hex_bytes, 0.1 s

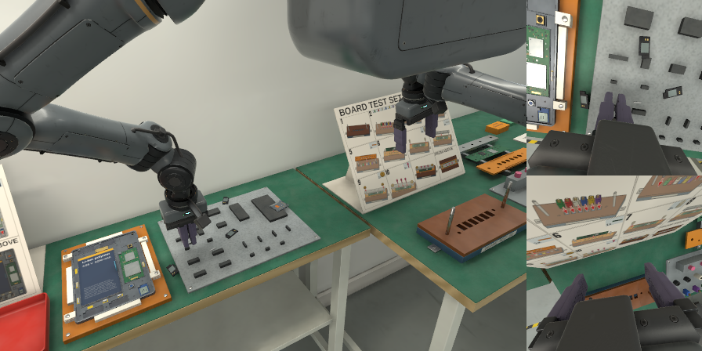R 393 413 881, 18 98 10, 89 -20 42, 94. L -209 537 657, -8 98 16, 89 0 46, 8. Base. Camera 587, -3 49 87, 100 6 0

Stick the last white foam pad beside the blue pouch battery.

8008008008008008000007C36B97FB80D81B80AEA2800800800
